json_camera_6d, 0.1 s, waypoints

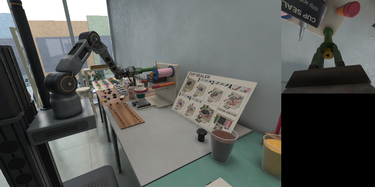R -13 -196 1140, 91 -20 37, -28 38 88, 28. Base. Camera 452, -7 -95 -32
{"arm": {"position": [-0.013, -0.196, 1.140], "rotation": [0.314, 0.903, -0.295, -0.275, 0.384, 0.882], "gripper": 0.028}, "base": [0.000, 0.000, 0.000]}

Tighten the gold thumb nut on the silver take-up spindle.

{"arm": {"position": [-0.013, -0.195, 1.140], "rotation": [0.182, 0.981, 0.071, -0.373, 0.002, 0.928], "gripper": 0.018}, "base": [0.000, 0.000, 0.000]}
